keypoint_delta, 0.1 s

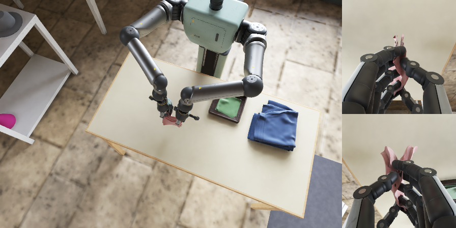R -70 1248 516, 10 99 -5, 46 0 89, 1, tips 0 -11 144, 23 -2 144, 0 8 147, -23 -3 145. L 12 1248 476, -11 99 5, -46 0 -89, 0, tips 0 10 144, 23 2 144, 0 -8 147, -23 2 145. Base. Camera 1443, -3 93 38, 100 3 0

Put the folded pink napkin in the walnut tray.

R500500500503500504498500496t500508497i500500500m500492497r500497498 L501500500501500504497500496t500491496i500500501m500507498r500503498 B468554510
